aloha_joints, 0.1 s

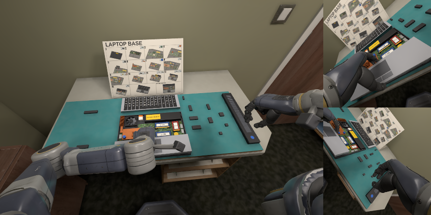R joints 90 58 -49 120 83 -102 -11, 351 -345 1041, 0 0 -100, 91 42 0, 13, tips 15 33 125, 24 61 126, 6 61 125, -10 40 66, -22 39 60. L joints 20 50 -91 123 14 -109 84, 359 12 907, 2 -2 -100, -100 0 -2, 73, tips 16 -3 124, 24 -91 125, 6 -91 125, -10 -42 56, -22 -41 51. Torso joints 571. Base. Camera 110 -8 1429, 65 -6 -76, -9 -100 0
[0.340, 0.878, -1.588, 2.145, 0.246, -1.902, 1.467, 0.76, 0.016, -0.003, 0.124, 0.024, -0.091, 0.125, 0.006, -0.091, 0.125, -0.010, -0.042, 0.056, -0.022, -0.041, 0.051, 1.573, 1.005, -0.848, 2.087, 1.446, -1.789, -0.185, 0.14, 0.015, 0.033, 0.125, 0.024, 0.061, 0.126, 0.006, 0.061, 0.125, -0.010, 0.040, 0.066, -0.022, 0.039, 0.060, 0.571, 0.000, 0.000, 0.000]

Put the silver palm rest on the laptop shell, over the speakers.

[0.348, 0.873, -1.598, 2.143, 0.238, -1.894, 1.468, 0.60, 0.015, -0.013, 0.125, 0.023, -0.087, 0.126, 0.006, -0.085, 0.125, -0.010, -0.042, 0.057, -0.021, -0.041, 0.052, 1.573, 1.005, -0.848, 2.087, 1.446, -1.789, -0.185, 0.14, 0.015, 0.033, 0.125, 0.024, 0.061, 0.126, 0.006, 0.061, 0.125, -0.010, 0.040, 0.066, -0.021, 0.039, 0.059, 0.572, 0.000, 0.000, 0.000]
